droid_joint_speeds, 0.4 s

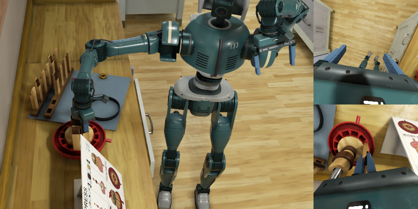R joints 82 75 -72 77 -94 99 -120, 448 -534 1111, 1 0 -100, 85 53 1, 9. L joints 153 3 -129 53 -45 111 -139, 459 126 1472, 18 29 -94, 20 -95 -26, 110. Torso joints 502. Base. Camera 1539 -312 2239, -74 4 -67, -1 100 7

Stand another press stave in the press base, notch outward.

[0.00, 0.01, 0.00, 0.00, 0.01, -0.01, 0.00, 0.78, 0.00, 0.00, 0.00, 0.00, 0.00, 0.00, 0.00, 0.00, 0.000, 0.000, 0.000, 0.000]
